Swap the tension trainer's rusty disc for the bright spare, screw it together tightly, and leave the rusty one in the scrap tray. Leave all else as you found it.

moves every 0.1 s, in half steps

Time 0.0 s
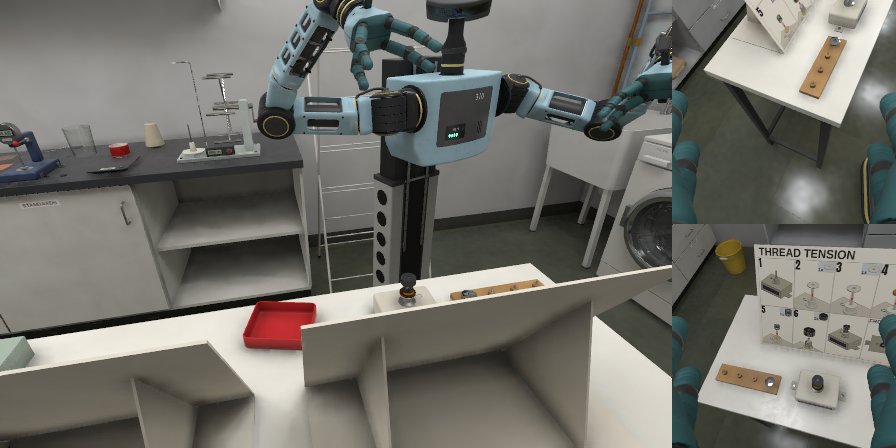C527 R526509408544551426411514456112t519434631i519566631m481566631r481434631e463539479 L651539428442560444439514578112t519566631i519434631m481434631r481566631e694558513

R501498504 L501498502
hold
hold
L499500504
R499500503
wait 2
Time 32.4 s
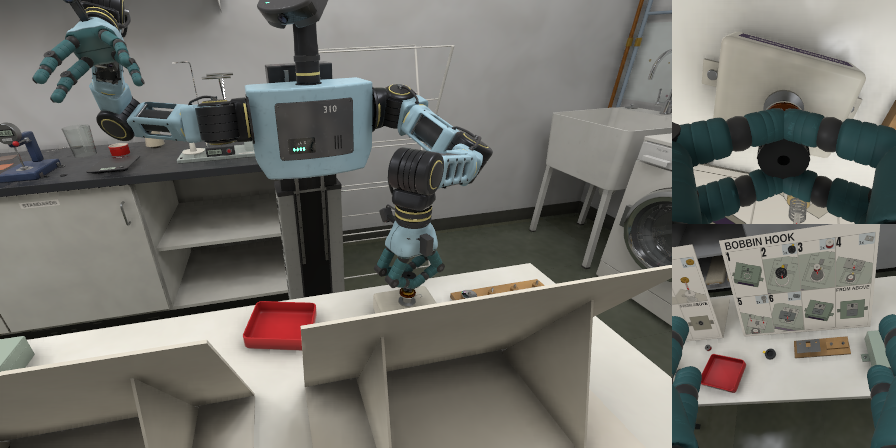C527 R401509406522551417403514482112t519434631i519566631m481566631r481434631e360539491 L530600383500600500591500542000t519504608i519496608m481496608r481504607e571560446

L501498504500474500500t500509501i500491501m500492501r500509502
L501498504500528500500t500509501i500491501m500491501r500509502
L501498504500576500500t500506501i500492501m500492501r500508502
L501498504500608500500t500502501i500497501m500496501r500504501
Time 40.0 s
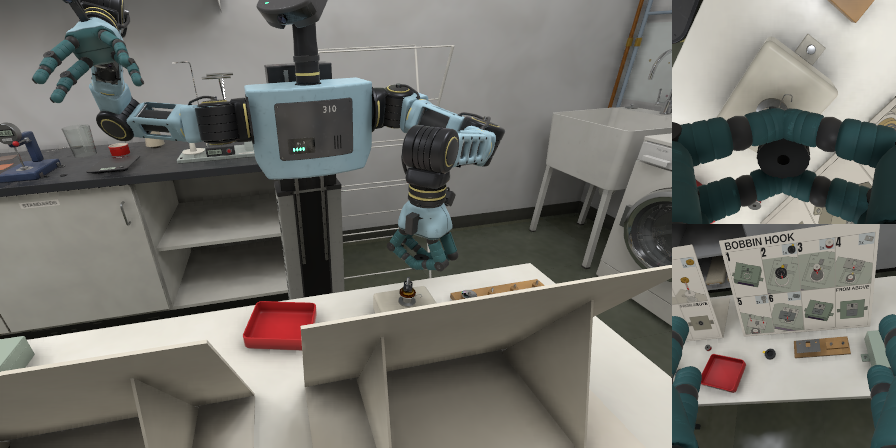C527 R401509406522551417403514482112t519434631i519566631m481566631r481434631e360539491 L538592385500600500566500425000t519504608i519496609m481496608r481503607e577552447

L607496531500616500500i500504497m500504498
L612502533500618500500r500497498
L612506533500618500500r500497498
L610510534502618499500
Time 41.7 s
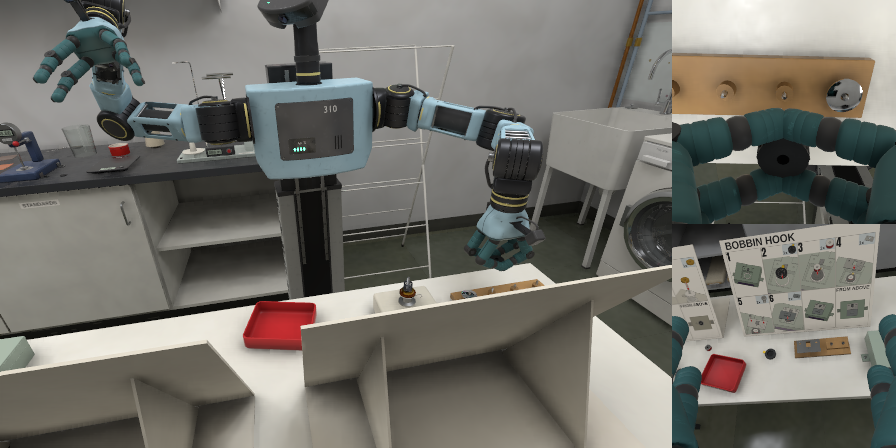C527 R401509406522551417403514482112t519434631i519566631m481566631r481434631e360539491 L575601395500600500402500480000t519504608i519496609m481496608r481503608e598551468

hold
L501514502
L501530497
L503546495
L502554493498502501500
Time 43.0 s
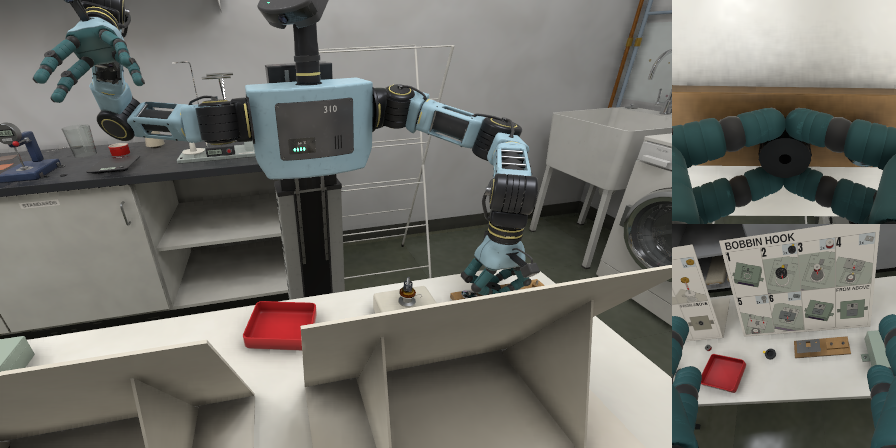C527 R401509406522551417403514482112t519434631i519566631m481566631r481434631e360539491 L575616394500600500402500481003t519510609i519491609m481491609r481509609e597557467

Lr500509500
Lt500502500m500497500r500504500
Li500499500r500501500
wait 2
L501486502
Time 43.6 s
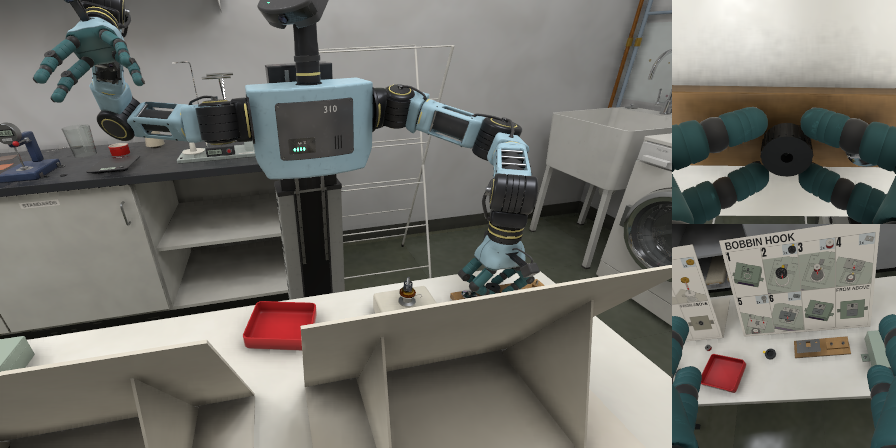C527 R401509406522551417403514482112t519434631i519566631m481566631r481434631e360539491 L575616394500600500402500481016t519516609i519484609m481484609r481517609e597557467

L499468503
L496442501497502499500
L489422497493506498500t500505500i500495500m500495500r500505500
L465414490487510498500
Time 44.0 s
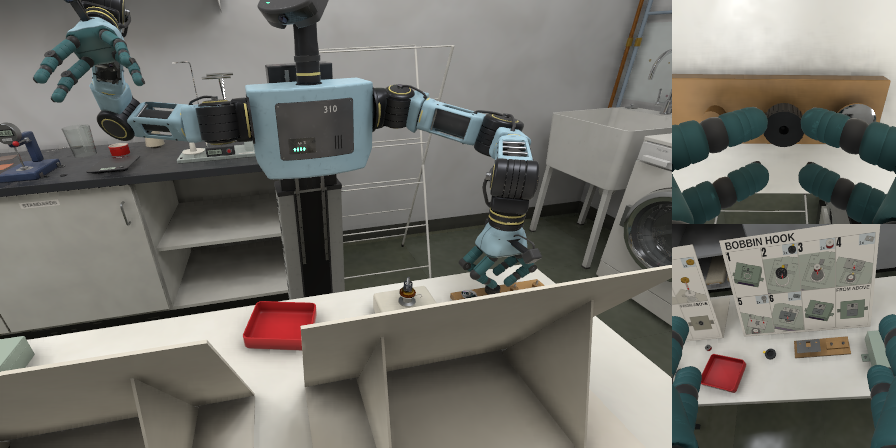C527 R401509406522551417403514482112t519434631i519566631m481566631r481434631e360539491 L575610393500600499402500481016t519516609i519484609m481483609r481517609e598554467

L439416480481514500500m500496500r500504500
L415434471479516499500
L400450465477518499500
L391462464477518499500
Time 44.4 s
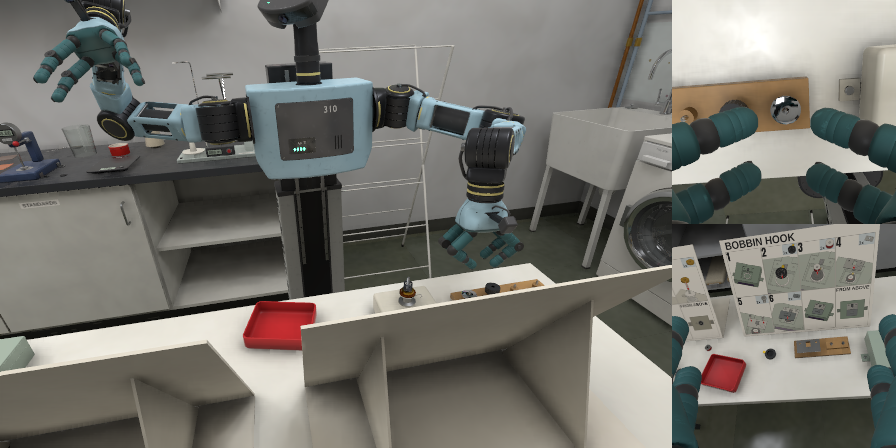C527 R401509406522551417403514482112t519434631i519566631m481566631r481434631e360539491 L561595388501599485400499491026t519521609i519479610m481479609r481521609e595551464

L390468464477518499500
L387476463477518499500
L390484464475518502500
L402502469477516501500
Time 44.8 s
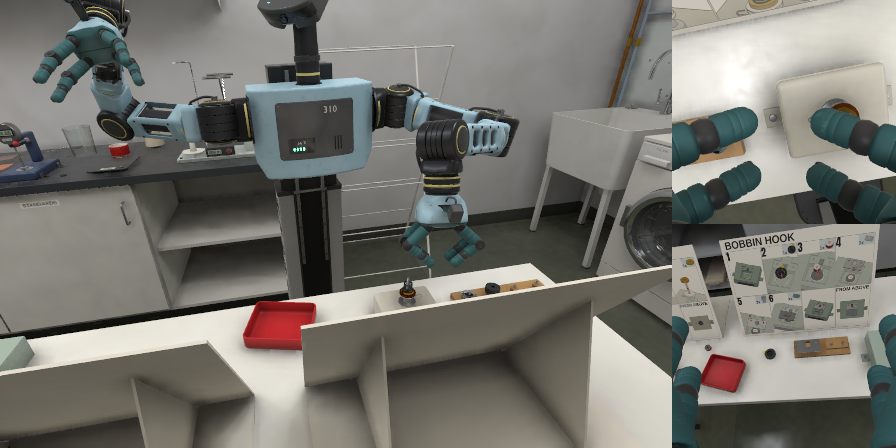C527 R401509406522551417403514482112t519434631i519566631m481566631r481434631e360539491 L541590381499596471400500503026t519521609i519479610m481479609r481521609e588550455

L420518475481514500500
L451532484
L477534493494504502500
L496526499
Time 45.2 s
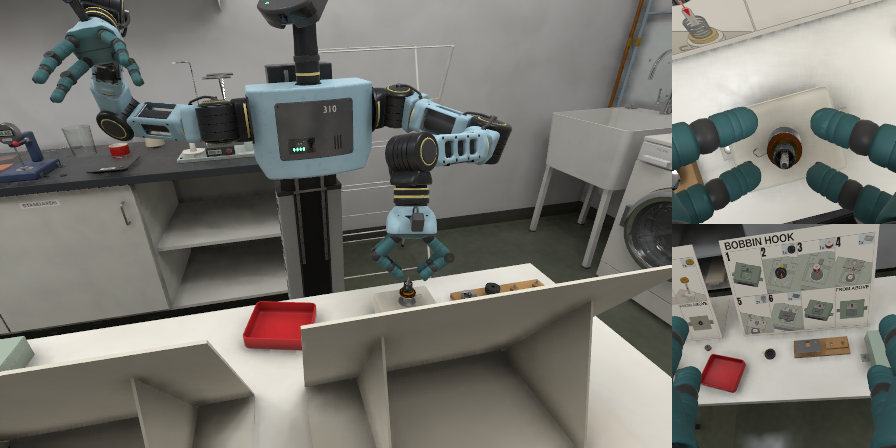C527 R401509406522551417403514482112t519434631i519566631m481566631r481434631e360539491 L530594377498593464400501509026t519521609i519479610m481479609r481521609e583553452

hold
hold
hold
hold
L501508504
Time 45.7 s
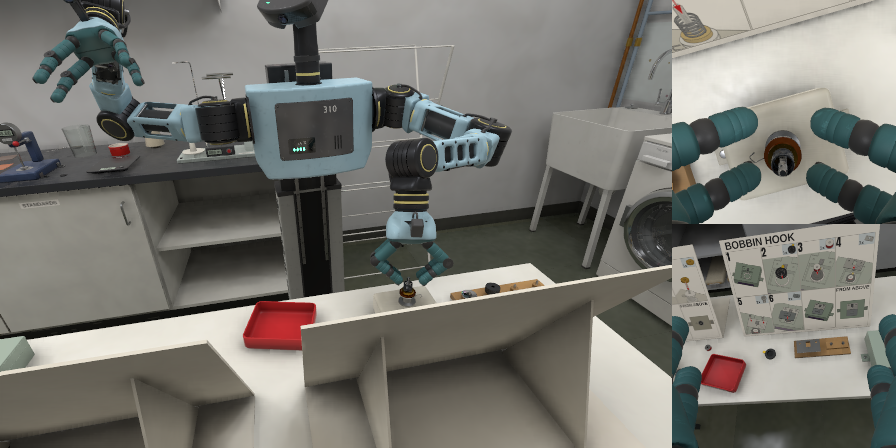C527 R401509406522551417403514482112t519434631i519566631m481566631r481434631e360539491 L529596377497593464400500509026t519521609i519479610m481479609r481521609e584554452

L503516503
L503522503
L503524503
L501522504
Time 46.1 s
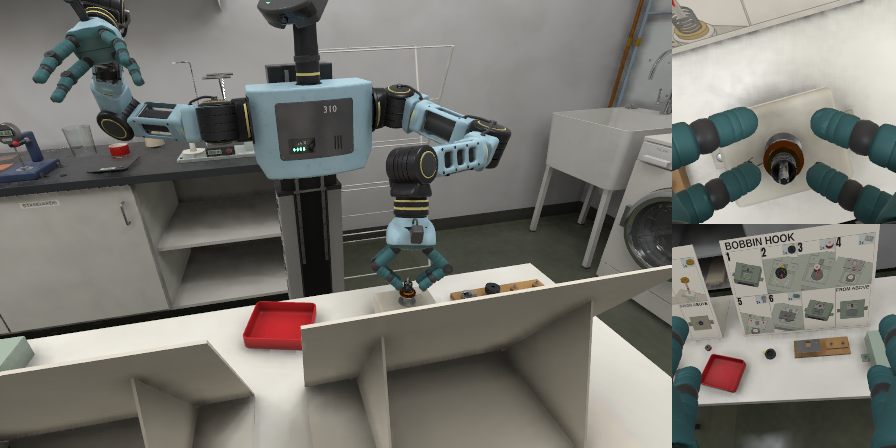C527 R401509406522551417403514482112t519434631i519566631m481566631r481434631e360539491 L529600377497593464400500509026t519521609i519479610m481479609r481521609e584555452

L501518504t500494500i500506500m500506500r500494500
L501510502t500498499i500502499m500502499r500499499
L500504500t500497498i500505497m500504497r500496498
Lt500495500i500505500m500505500r500495500
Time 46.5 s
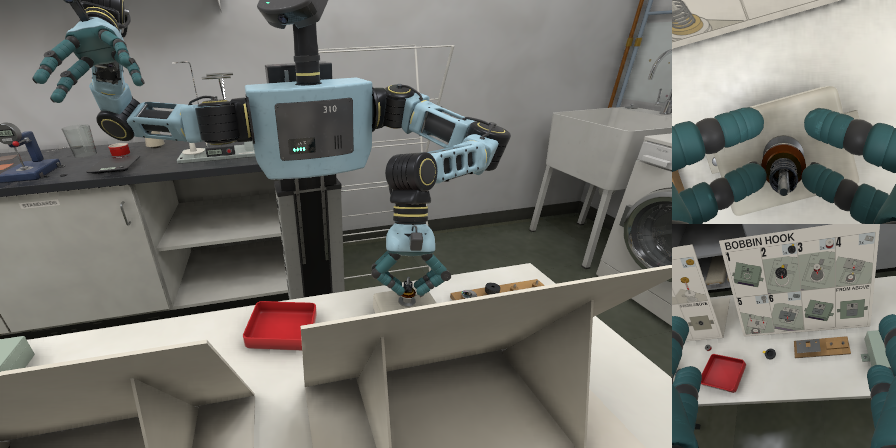C527 R401509406522551417403514482112t519434631i519566631m481566631r481434631e360539491 L529602377497593464400500509020t519518609i519482609m481482609r481519609e584556453

Lt500496501m500504501r500496501
L503498501t500496501i500504501m500504501r500496501
Lt500496500i500504500r500500501
Lt500499499i500501499m500502499r500498499
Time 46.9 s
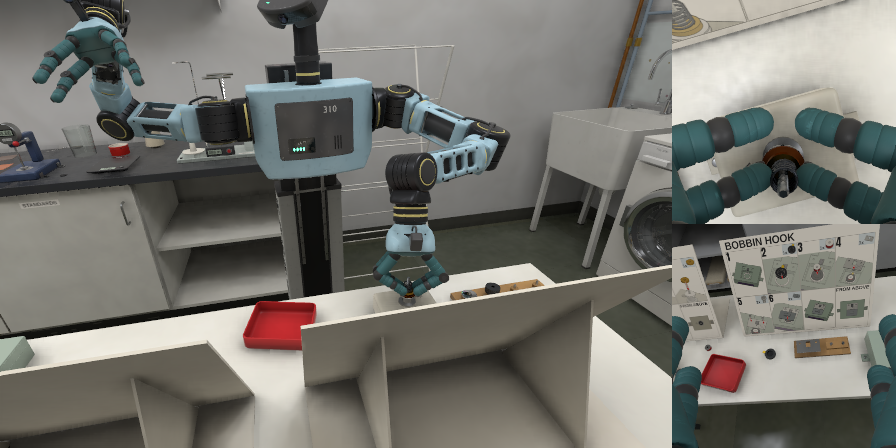C527 R401509406522551417403514482112t519434631i519566631m481566631r481434631e360539491 L529602377497593464400500509009t519512609i519487609m481486609r481515609e583556453

Lt500499498i500503497m500504497r500496497
L501494502t500498497i500504496m500506495r500494495
L501486502t500498498m500505496r500494496
L501474502t500497499i500504499m500506497r500493497
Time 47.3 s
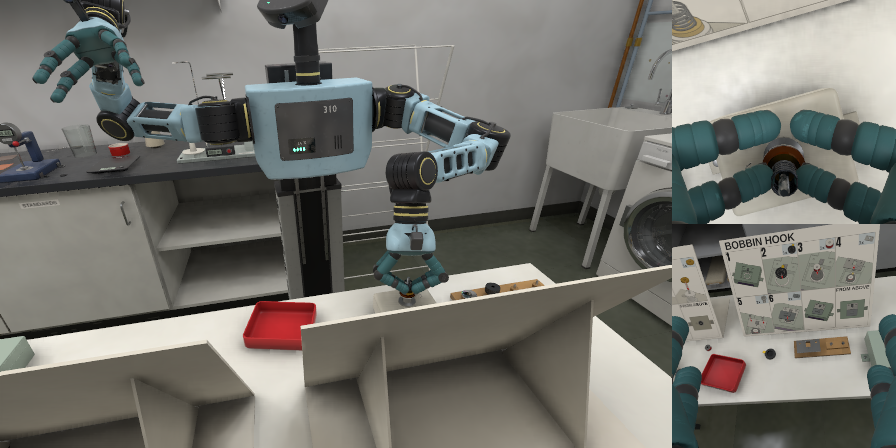C527 R401509406522551417403514482112t519434631i519566631m481566631r481434631e360539491 L529601376497593464400500509003t519510606i519491606m481487608r481514608e583556452

L501466504i500502500
L501466504t500499500
L501472504
L501482502r500494496
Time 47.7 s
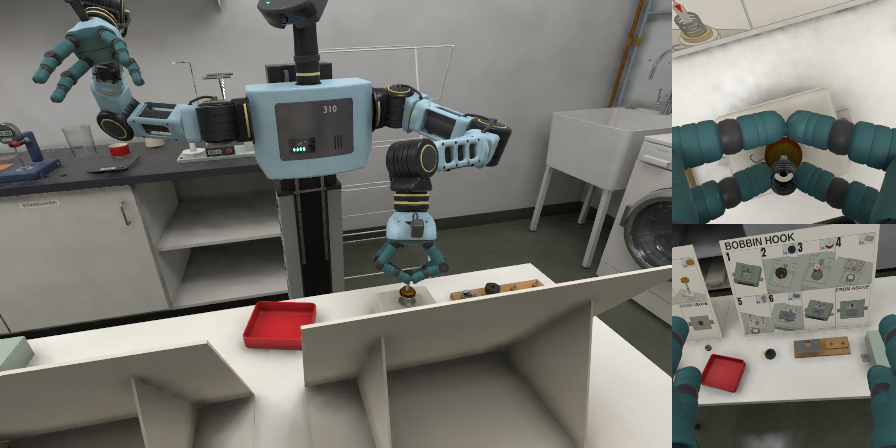C527 R401509406522551417403514482112t519434631i519566631m481566631r481434631e360539491 L529596377497593464400500509000t519509606i519493606m481487608r481513609e584554452

hold
hold
hold
L509488503500496500500
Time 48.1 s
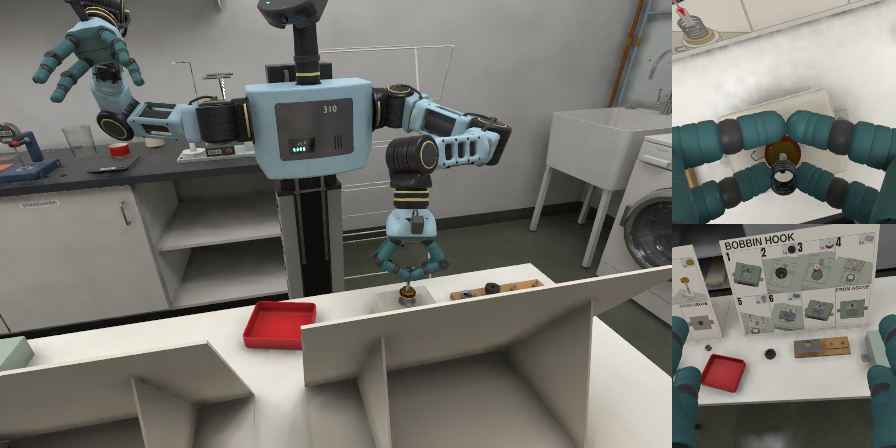C527 R401509406522551417403514482112t519434631i519566631m481566631r481434631e360539491 L529595377497593464400500509000t519509606i519493606m481487609r481513609e584553452

L523478507500490500500
L553478514500478500500
L583486522500468500500
L609496526500460500500
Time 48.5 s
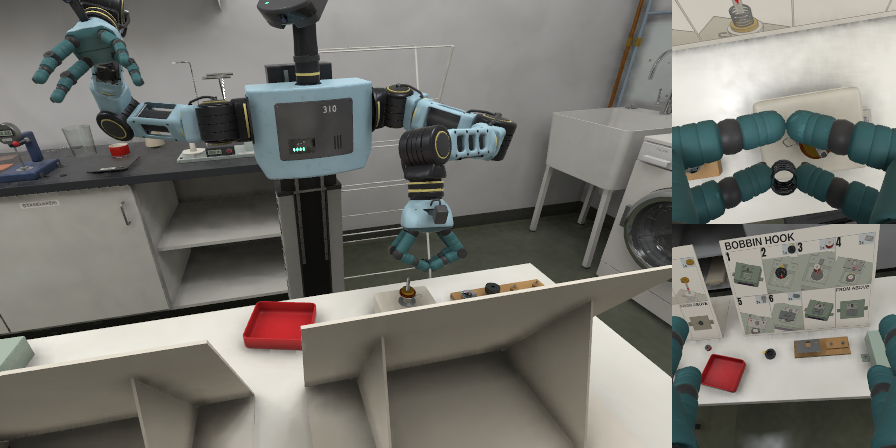C527 R401509406522551417403514482112t519434631i519566631m481566631r481434631e360539491 L540592379502593463400500494000t519509606i519493606m481487609r481513609e588552455

L621502528500456500500
L624508531500454500500
L622512532502454499500
L622516532502454499500
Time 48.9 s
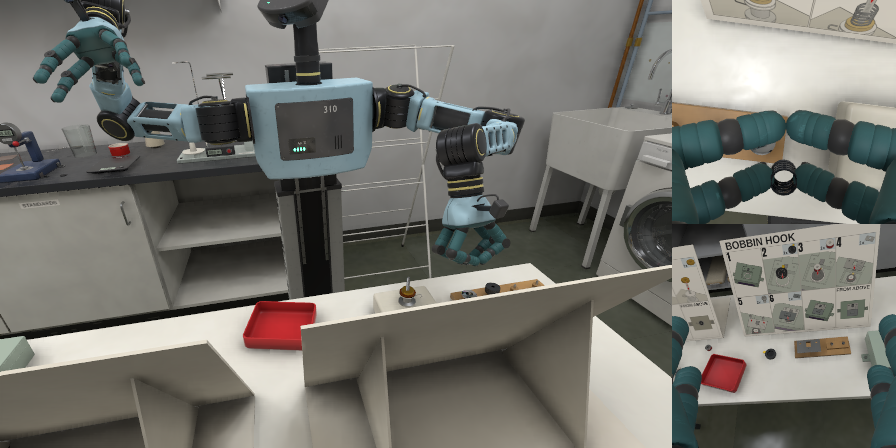C527 R401509406522551417403514482112t519434631i519566631m481566631r481434631e360539491 L559593383510593465405499470000t519509606i519493606m481487609r481513609e597552465

L622520532502454499500
L622522532501454497500
L617524531501456497500
L595532526500462500500
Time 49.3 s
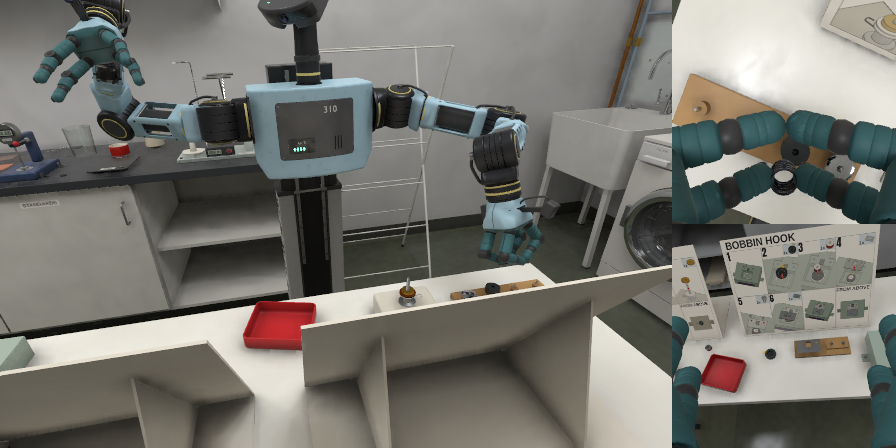C527 R401509406522551417403514482112t519434631i519566631m481566631r481434631e360539491 L584598389521593471419500442000t519509606i519493606m481487609r481513609e602552475

L569544520500472500500
L542552512500484500500
L523554507
L510544505499498498500
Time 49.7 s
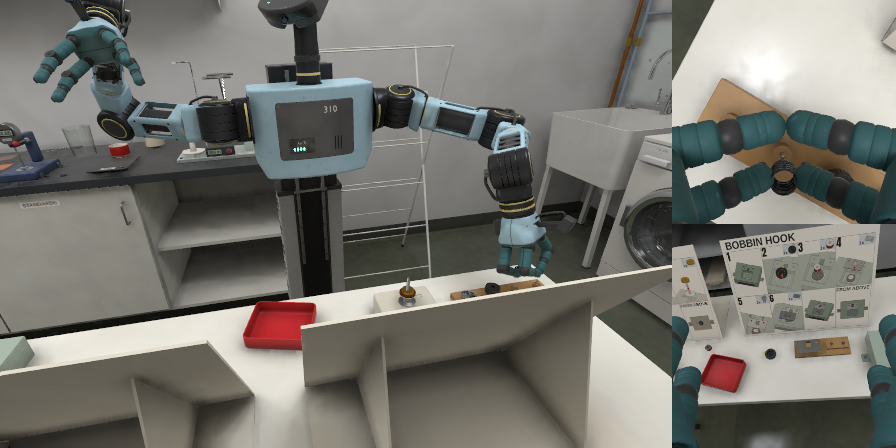C527 R401509406522551417403514482112t519434631i519566631m481566631r481434631e360539491 L591607391523594473425500434000t519509606i519493606m481487609r481513609e604554478

L503530503
L499522503
L499518503
L499520503
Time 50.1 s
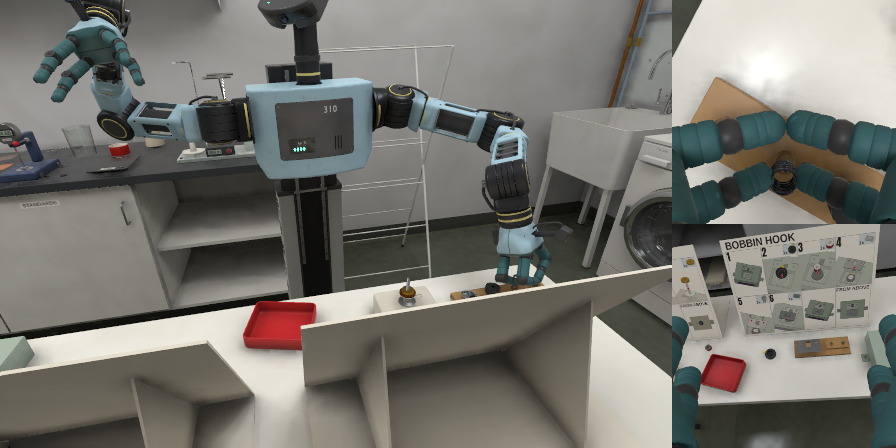C527 R401509406522551417403514482112t519434631i519566631m481566631r481434631e360539491 L591611392524593473425500434000t519509606i519493606m481487609r481513609e603556479

L501520502
L501514502t500503501i500497501m500503498r500498498
Lt500509503i500490503m500496500r500504500
Lt500512502i500486503m500492500r500508500
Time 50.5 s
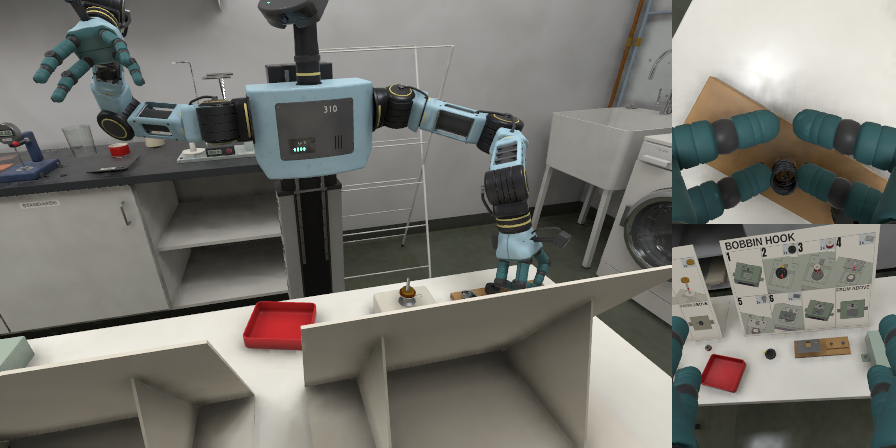C527 R401509406522551417403514482112t519434631i519566631m481566631r481434631e360539491 L591614391524593473425500434010t519514608i519488607m481485609r481516609e603556479

Lt500510502m500491501r500508501
Lr500506500
Lm500497500
Lr500501500
Li500499500
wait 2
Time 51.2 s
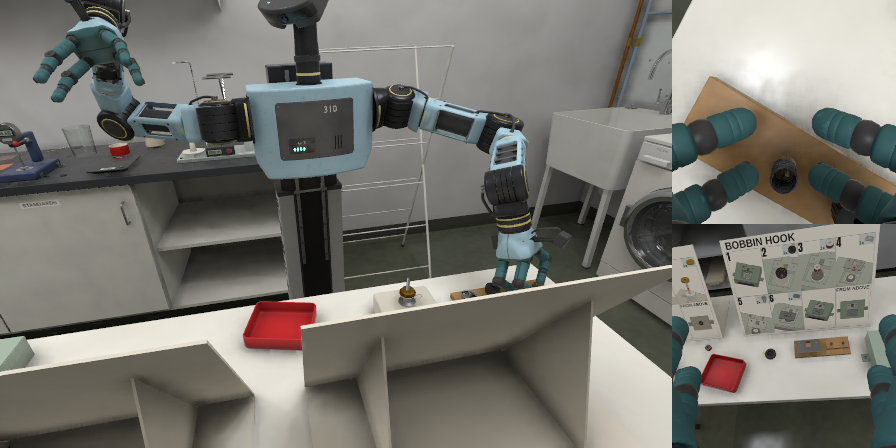C527 R401509406522551417403514482112t519434631i519566631m481566631r481434631e360539491 L591614392524593473425500434027t519522609i519478609m481478609r481522609e603556479

L501484502
L498466501500502500500
L491436499500508500500e503476495
L480418496500516500500t500495500i500505500m500505500r500495500e504466494
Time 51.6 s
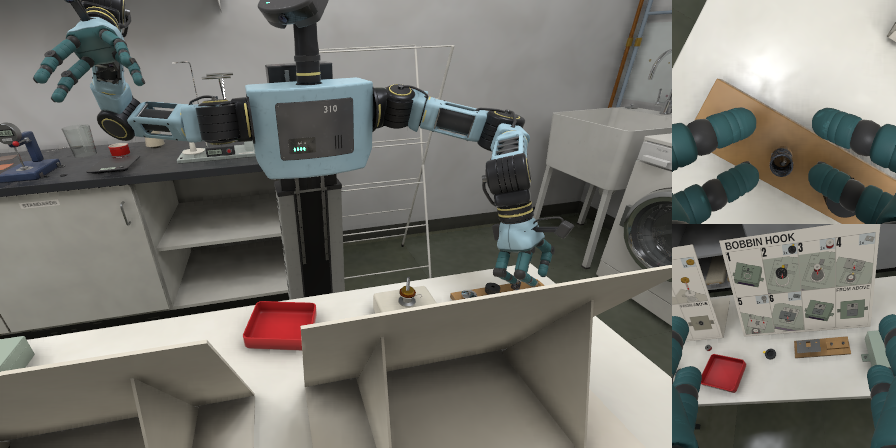C527 R401508406522551417403514482112t519434631i519566631m481566631r481434631e360539491 L591606391523593472423500436027t519522609i519478609m481478609r481522609e603555479

L455418490500526500500e499470485
L427432484500534500500m500505500r500495500e491482473
L402450477500540500500t500498499i500502499m500502499r500497499
L389464475500542500500i500500501m500500501r500499500
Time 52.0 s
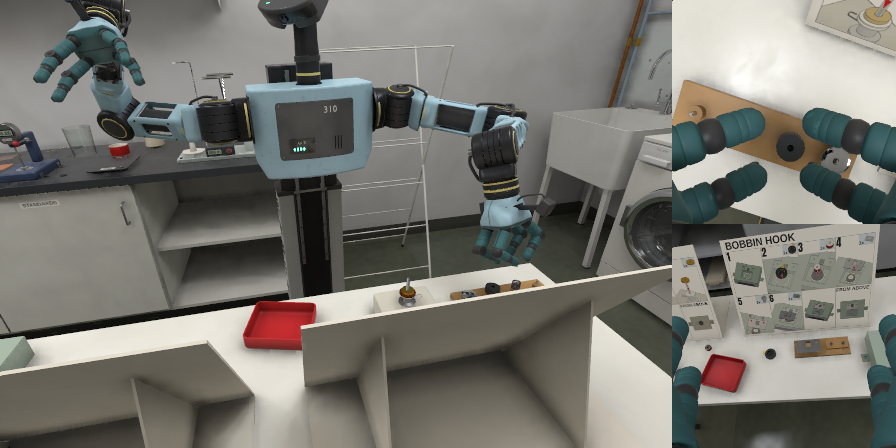C527 R401508406522551417403514482112t519434631i519566631m481566631r481434631e360539491 L580595388518593468413500451018t519517609i519483609m481483609r481517609e602550475

L382472473500542500500t500499500i500501500m500501500
L382474473500542500500t500500501
L380478474501542502500
L380482474499542503500
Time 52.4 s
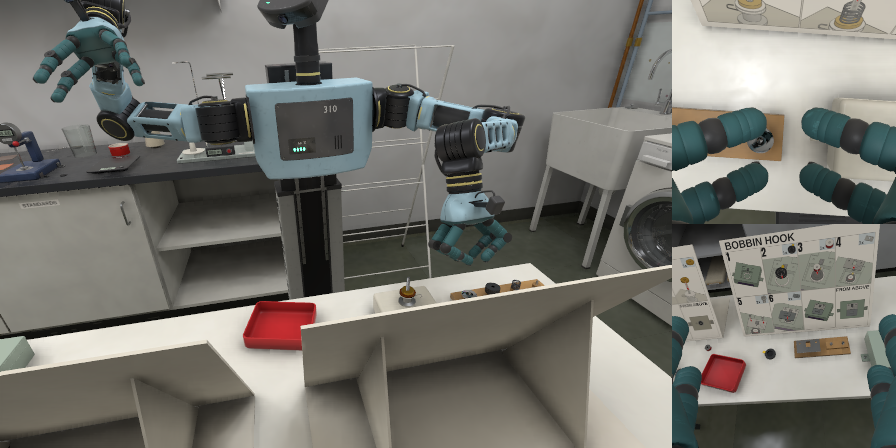C527 R401509406522551417403514482112t519434631i519566631m481566631r481434631e360539491 L555590382508593465402501479017t519517609i519483609m481483609r481517609e596550464

L378490474498542501500
L383496475498542501500
L396508479498538501500
L417520485499530503500
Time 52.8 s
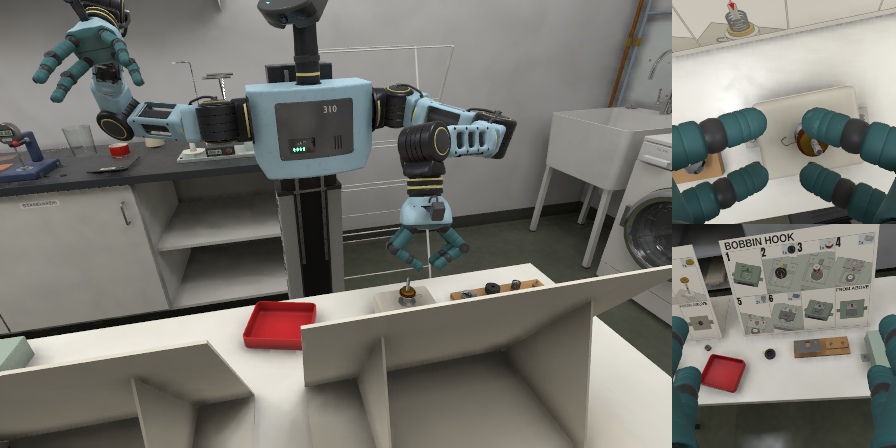C527 R401509406522551417403514482112t519434631i519566631m481566631r481434631e360539491 L534591378499593464400501503017t519517610i519483609m481483609r481517609e587550454

L449532491499518503500
L476536497
L494526500
hold
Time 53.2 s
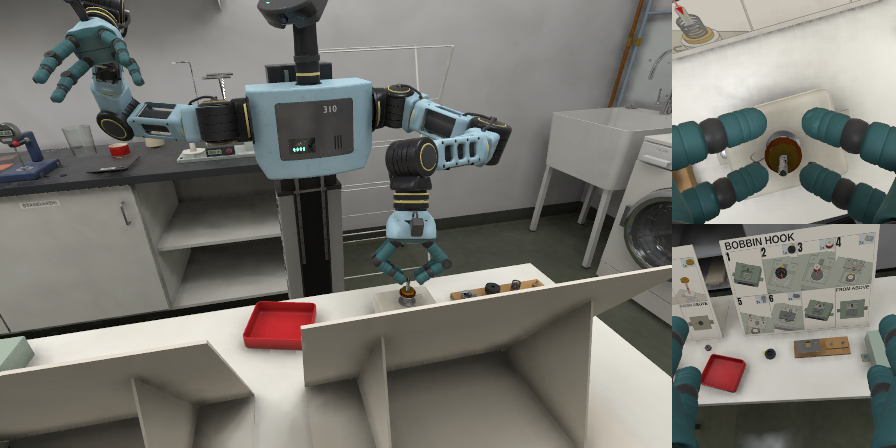C527 R401509406522551417403514482112t519434631i519566631m481566631r481434631e360539491 L529596376497593464400500509017t519517610i519483609m481483609r481517609e584553452

hold
L501500504
hold
hold
L503508503
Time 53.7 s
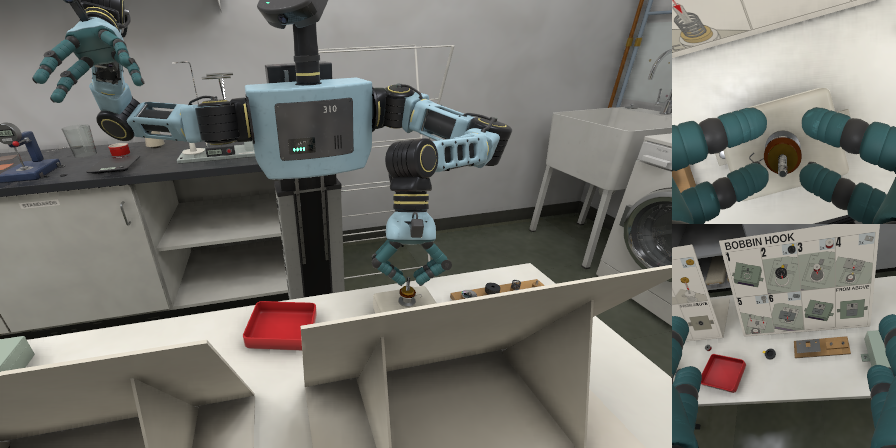C527 R401509406522551417403514482112t519434631i519566631m481566631r481434631e360539491 L529596377497593463400500509017t519517610i519483609m481483609r481517609e584553452

L503518503
L501528504
L501528502
L501526502
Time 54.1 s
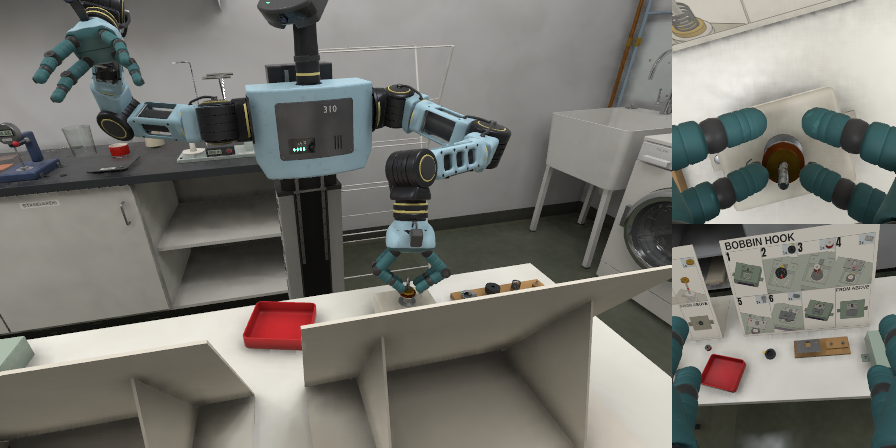C527 R401509406522551417403514482112t519434631i519566631m481566631r481434631e360539491 L529601377497593463400500509017t519517610i519483609m481483609r481517609e584555452

L501520502t500494499i500505500m500505500r500495500
L503512501
Lt500495500i500505500m500505500r500495500
Lt500500499i500500499m500501500r500499500
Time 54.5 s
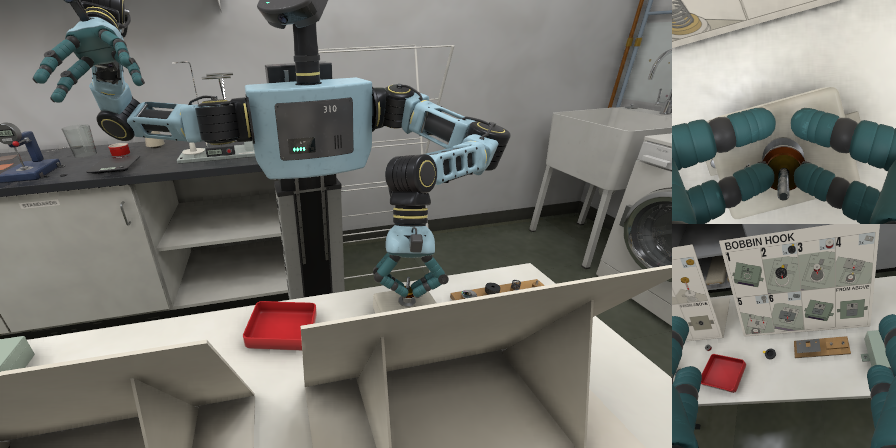C527 R401509406522551417403514482112t519434631i519566631m481566631r481434631e360539491 L529603377497593463400500509007t519511609i519488609m481487609r481514609e584556453

Lt500499499i500502498m500503498r500497498
Lt500498498i500504497m500506496r500494496
Lt500497498i500505497
Lt500497498i500504498m500507496r500493496
hold
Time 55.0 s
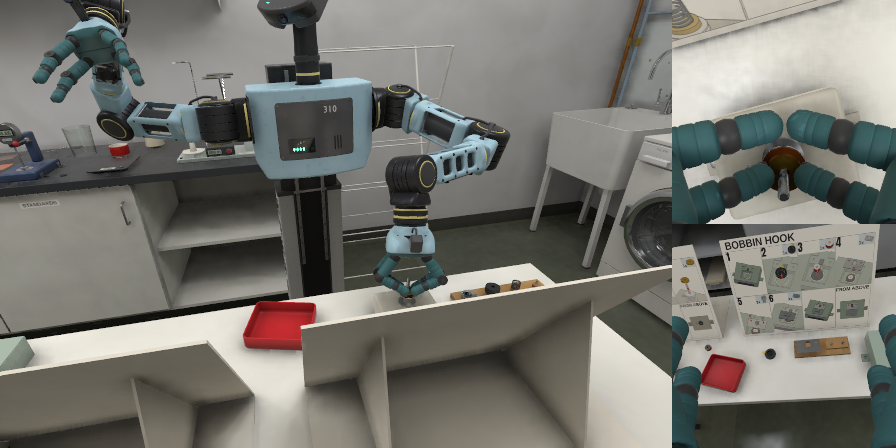C527 R401509406522551417403514482112t519434631i519566631m481566631r481434631e360539491 L529603377497593464400500509000t519509606i519492606m481487609r481514609e584556453

L501494502t500499500
L501484502
L501470502
L501460502
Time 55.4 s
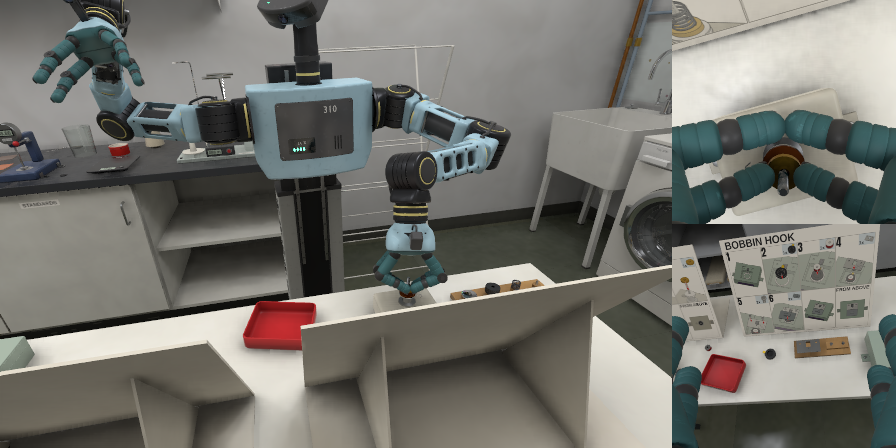C527 R401509406522551417403514482112t519434631i519566631m481566631r481434631e360539491 L529602377497593464400500509000t519508606i519493605m481487609r481514609e584555452

L501460502
L501466502
L503478501
hold
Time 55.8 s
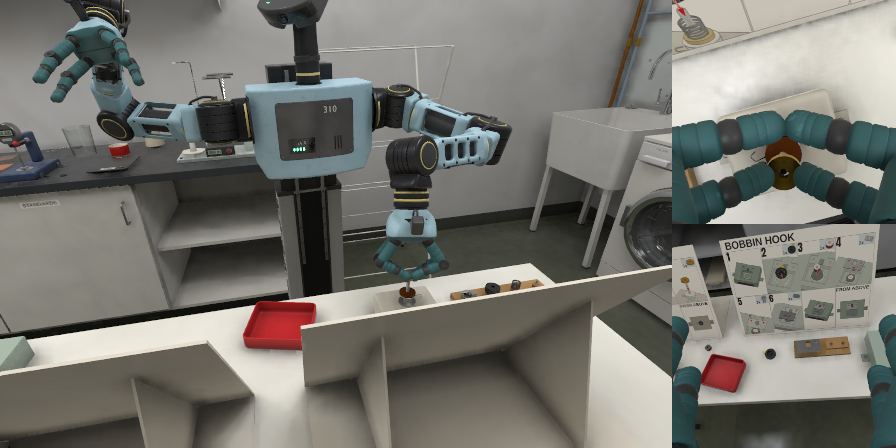C527 R401509406522551417403514482112t519434631i519566631m481566631r481434631e360539491 L529595377497593463400500509000t519508607i519493605m481487609r481514609e584553452

hold
hold
L508488504500498500500
L517478507500492500500
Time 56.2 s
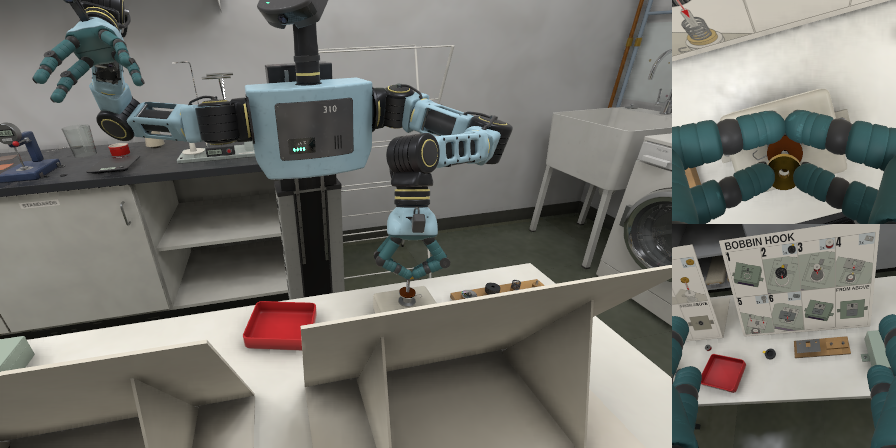C527 R401509406522551417403514482112t519434631i519566631m481566631r481434631e360539491 L530594377497593463400500508000t519508607i519493605m481487609r481514609e584552452

L546478512500484500500
L575486518500476500500
L600494524500470500500
L614498528500466500500
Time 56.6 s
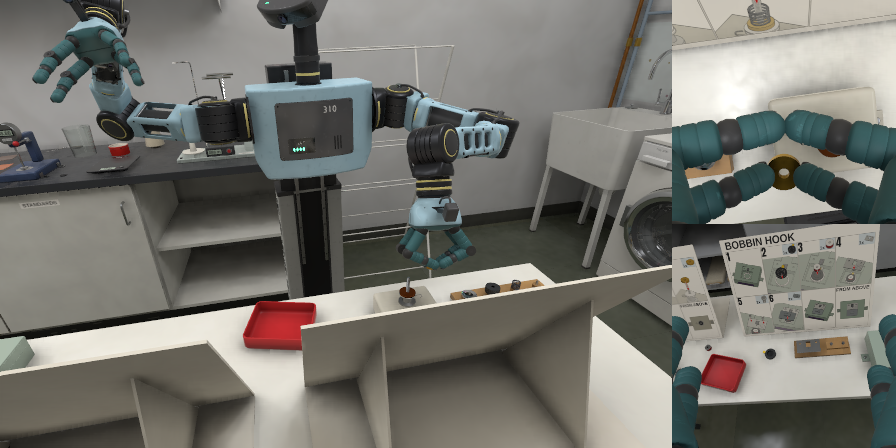C527 R401509406522551417403514482112t519434631i519566631m481566631r481434631e360539491 L544591380502593463400500493000t519508607i519493605m481487609r481514609e590551457

L619502529500464500500
L619506529502464499500
L617510529502464499500
L615514530501462497500
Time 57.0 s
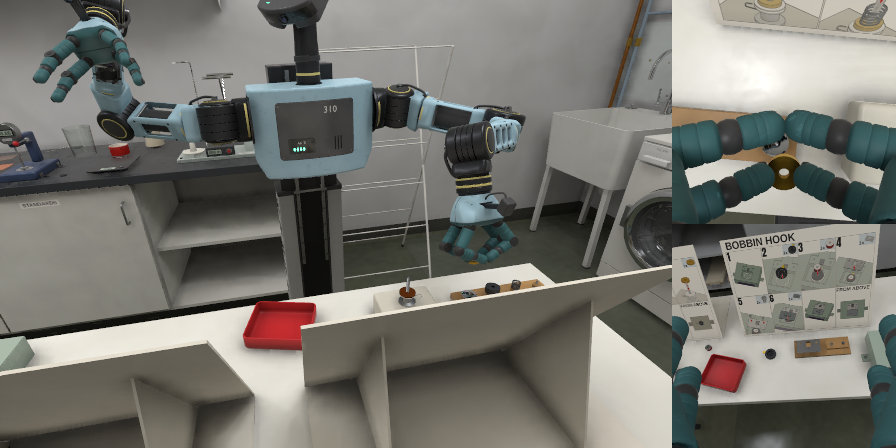C527 R401509406522551417403514482112t519434631i519566631m481566631r481434631e360539491 L565593384510593465404499471000t519508607i519493605m481487609r481514609e598551467

L615516530499462498500
L617518529500464500500
L617520529500464500500
L615520530502464499500
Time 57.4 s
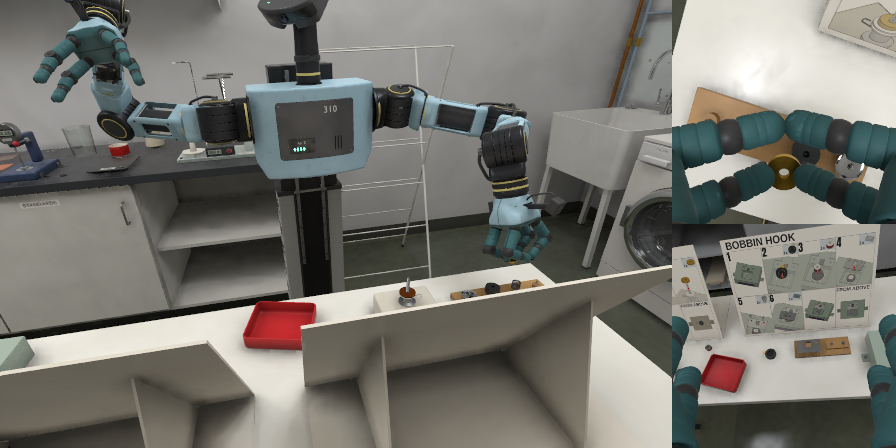C527 R401509406522551417403514482112t519434631i519566631m481566631r481434631e360539491 L586596389518593468414499450000t519508607i519493605m481487609r481514609e604551477

L604526529501464497500
L592534525501466497500
L567546518499478498500
L544554513500488500500
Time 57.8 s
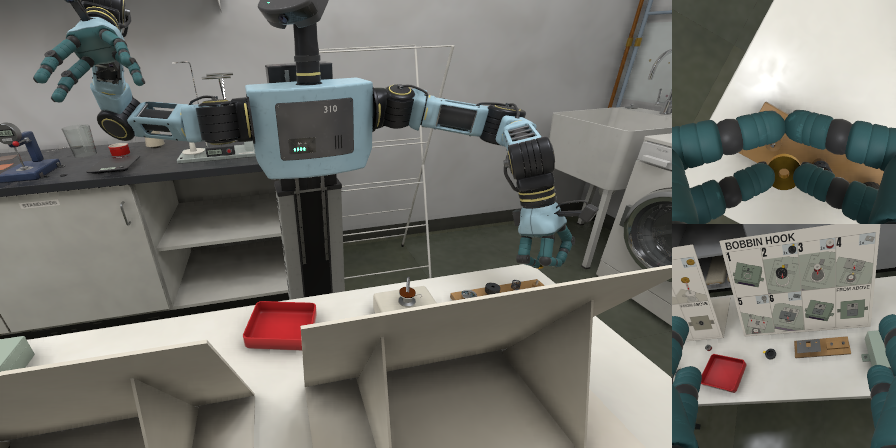C527 R401509406522551417403514482112t519434631i519566631m481566631r481434631e360539491 L602603393524593472424500435000t519508607i519493605m481487609r481514609e606552483

L521552508
L510542505
L503526501
hold
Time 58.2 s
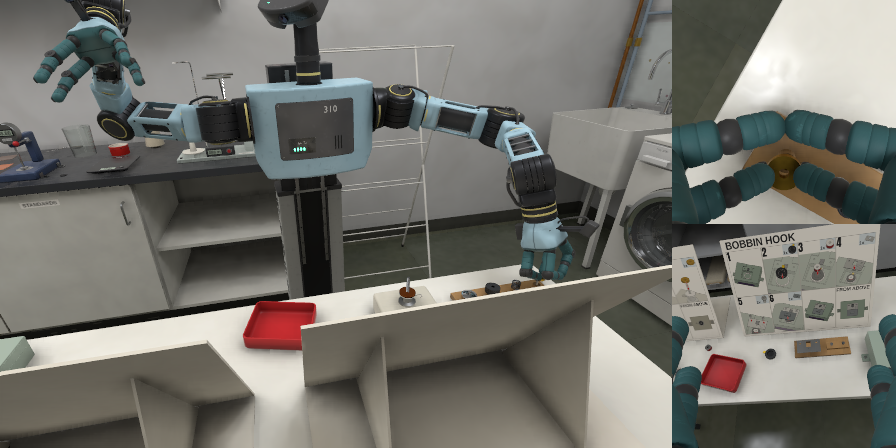C527 R402509406522551417403514482112t519434631i519566631m481566631r481434631e360539491 L604610394524593473425500434000t519508607i519493605m481487609r481514609e606554484

hold
L499498503
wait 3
L500500500
L500502500
L498504501
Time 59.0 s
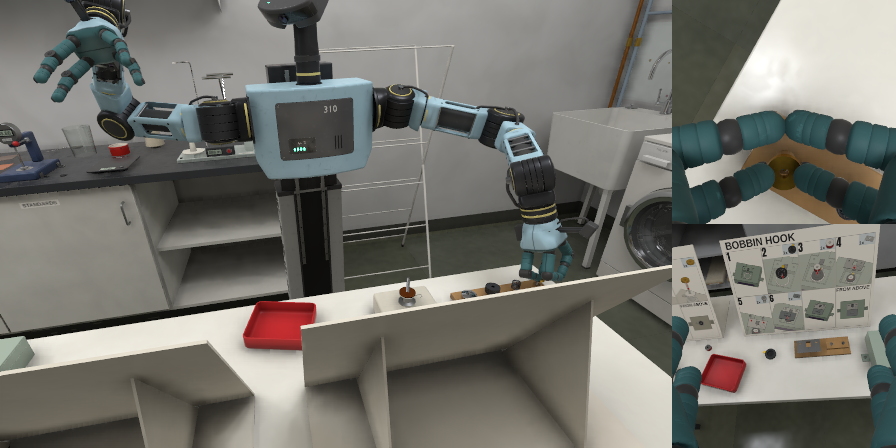C527 R401509406522551417403514482112t519434631i519566631m481566631r481434631e360539491 L604610394524593473425500434000t519508607i519493605m481487609r481514609e605554484

L498506501
L499508503
L501510502
L501510502
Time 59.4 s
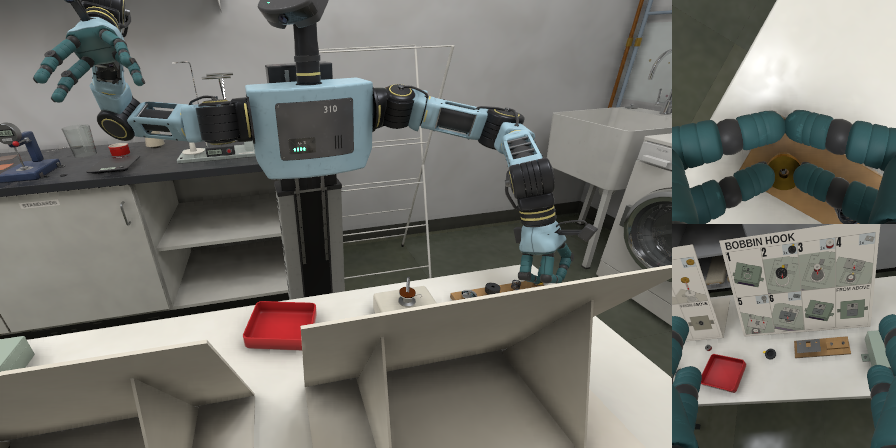C527 R401509406522551417403514482112t519434631i519566631m481566631r481434631e360539491 L603612394524593473425500434000t519508607i519493605m481487609r481514609e605554484

L501508502
L501506502t500503501i500497501m500503497r500497497
Lt500509502i500491503m500497499r500503499
Lt500512502i500487503m500493500r500507500
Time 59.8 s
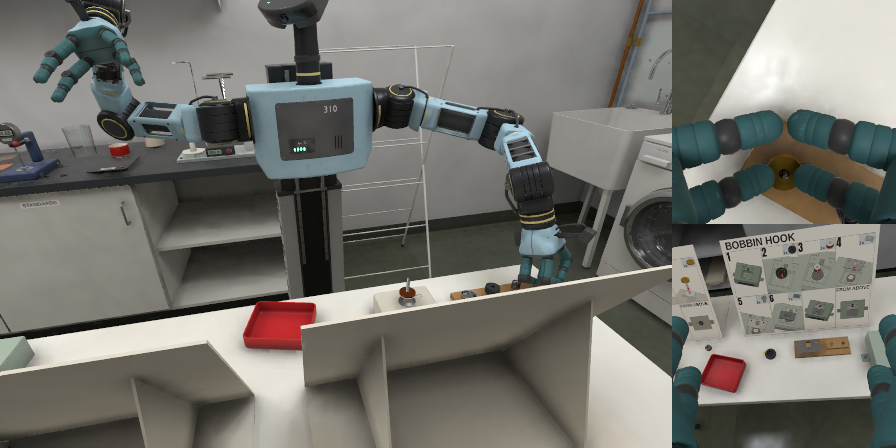C527 R401509406522551417403514482112t519434631i519566631m481566631r481434631e360539491 L604613394524593473425500434005t519511607i519490606m481487608r481514608e605555483

Lt500510502i500489503m500492501r500508501
L499498503r500505501
hold
Lt500501500
